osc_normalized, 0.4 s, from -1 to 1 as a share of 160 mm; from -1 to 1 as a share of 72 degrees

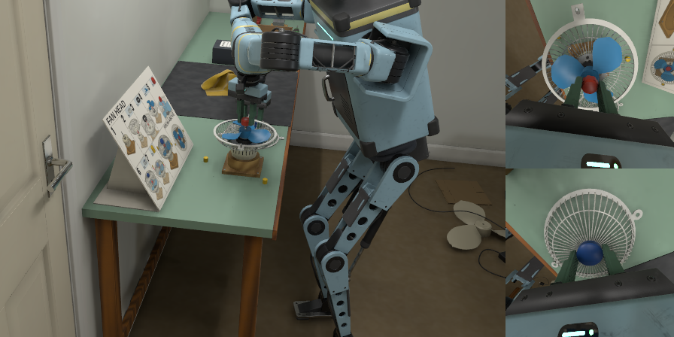R 316 -163 54, 0 -1 -100, 85 -53 0, 45. L 379 48 164, 0 0 -100, 77 -63 0, 28. Base. Camera 733 1821 991, -19 -86 -48, -98 18 6

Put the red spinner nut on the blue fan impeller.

[0.000, 0.000, 0.000, 0.000, 0.000, 0.000, 0.36, 0.000, 0.001, -0.057, 0.000, 0.000, 0.000, 1.00, 0.000, 0.000, 0.000]
